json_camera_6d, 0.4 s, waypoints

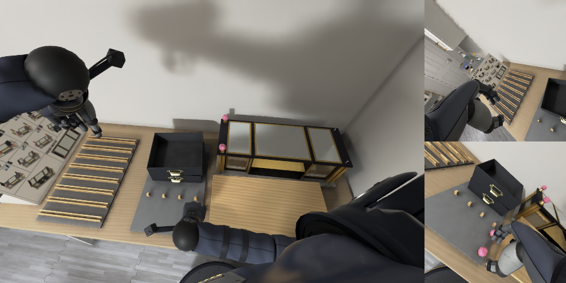R -76 290 686, 0 69 72, 1 -72 69, 42, tips 15 19 124, 24 75 126, 6 75 125, -10 40 66, -21 39 60. L -297 -32 471, 0 62 78, 82 45 -35, 29, tips 15 -25 124, 24 -68 125, 7 -69 125, -10 -40 66, -21 -39 60. Base. Head -25 52. Camera 826, 0 -62 -79
{"right": {"position": [-0.076, 0.290, 0.686], "rotation": [-1.000, -0.008, 0.009, 0.012, -0.719, 0.695], "gripper": 0.042, "thumb": [0.015, 0.019, 0.124], "index": [0.024, 0.075, 0.126], "middle": [0.006, 0.075, 0.125], "ring": [-0.010, 0.040, 0.066], "little": [-0.021, 0.039, 0.060]}, "left": {"position": [-0.297, -0.032, 0.471], "rotation": [0.567, -0.645, 0.512, 0.824, 0.446, -0.350], "gripper": 0.029, "thumb": [0.015, -0.025, 0.124], "index": [0.024, -0.068, 0.125], "middle": [0.007, -0.069, 0.125], "ring": [-0.010, -0.040, 0.066], "little": [-0.021, -0.039, 0.060]}, "base": [0.000, 0.000, 0.000], "head": [-0.443, 0.907]}

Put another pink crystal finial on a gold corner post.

{"right": {"position": [-0.075, 0.329, 0.737], "rotation": [-1.000, -0.008, 0.008, 0.012, -0.718, 0.696], "gripper": 0.042, "thumb": [0.014, 0.019, 0.124], "index": [0.024, 0.075, 0.125], "middle": [0.007, 0.075, 0.126], "ring": [-0.010, 0.040, 0.065], "little": [-0.021, 0.039, 0.060]}, "left": {"position": [-0.297, -0.032, 0.472], "rotation": [0.567, -0.645, 0.512, 0.824, 0.446, -0.351], "gripper": 0.029, "thumb": [0.015, -0.025, 0.124], "index": [0.023, -0.068, 0.125], "middle": [0.006, -0.068, 0.125], "ring": [-0.010, -0.040, 0.065], "little": [-0.021, -0.039, 0.060]}, "base": [0.000, 0.000, 0.000], "head": [-0.442, 0.907]}
